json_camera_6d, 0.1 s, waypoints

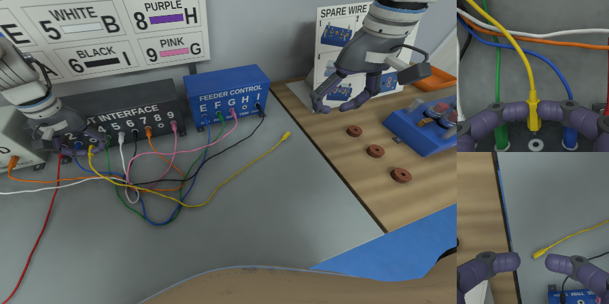R 217 -83 360, 0 60 80, -98 15 -10, 22, tips 0 -20 129, 0 19 130. L -361 5 460, 0 61 80, -95 25 -19, 5, tips 0 12 130, 0 -11 130. Base. Camera 414, 0 -60 -80
{"right": {"position": [0.217, -0.083, 0.360], "rotation": [0.179, 0.790, -0.587, -0.984, 0.145, -0.105], "gripper": 0.022, "thumb": [0.000, -0.020, 0.129], "index": [0.000, 0.019, 0.130]}, "left": {"position": [-0.361, 0.005, 0.460], "rotation": [0.315, 0.755, -0.575, -0.949, 0.251, -0.190], "gripper": 0.005, "thumb": [0.000, 0.012, 0.130], "index": [0.000, -0.011, 0.130]}, "base": [0.000, 0.000, 0.000]}

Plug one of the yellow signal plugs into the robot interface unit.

{"right": {"position": [0.218, -0.083, 0.359], "rotation": [0.177, 0.787, -0.591, -0.984, 0.148, -0.098], "gripper": 0.023, "thumb": [0.000, -0.020, 0.130], "index": [0.000, 0.020, 0.130]}, "left": {"position": [-0.363, 0.001, 0.467], "rotation": [0.315, 0.760, -0.569, -0.949, 0.251, -0.190], "gripper": 0.000, "thumb": [0.000, -0.005, 0.117], "index": [0.000, 0.016, 0.109]}, "base": [0.000, 0.000, 0.001]}
